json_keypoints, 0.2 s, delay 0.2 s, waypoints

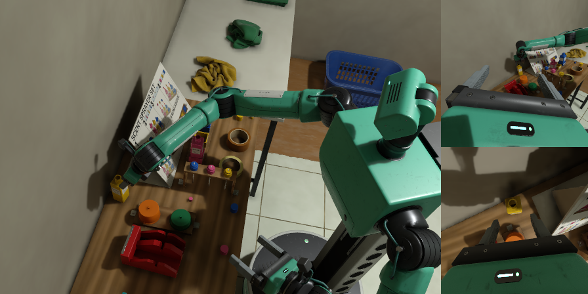R 762 -301 172, 34 -28 -90, -63 -78 0, 70. L 497 154 444, 52 -85 -13, -82 -44 -38, 110. Camera 766 530 1426, -23 -57 -79, -96 25 9
{"right": {"points": [720.2, -267.4, 279.7, 790.0, -266.3, 172.2, 733.1, -336.1, 172.3]}, "left": {"points": [435.4, 255.3, 459.5, 444.5, 125.2, 419.4, 550.5, 182.5, 468.2]}}

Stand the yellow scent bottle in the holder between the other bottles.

{"right": {"points": [721.3, -269.2, 272.3, 791.8, -267.8, 165.3, 735.2, -337.8, 164.9]}, "left": {"points": [434.6, 254.1, 460.7, 443.5, 124.3, 419.7, 549.6, 181.2, 468.8]}}
